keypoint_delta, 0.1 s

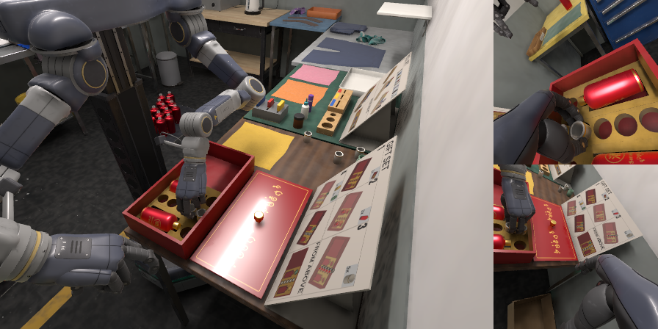R -222 429 199, 1 100 0, 93 0 37, 96, tips 15 -12 123, 23 106 124, 6 106 125, -10 40 66, -21 39 60. L -160 581 471, 3 100 -1, 14 1 99, 22, tips 16 -29 124, 24 -66 125, 6 -66 126, -10 -43 56, -22 -42 51. Base. Camera 631, 0 66 75, 100 0 0

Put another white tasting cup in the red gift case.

Rt500500500i500500500r500500500l500500500 L500500500500500503499500494t500502500i500498500m500498500r500500500l501501501 B500500500
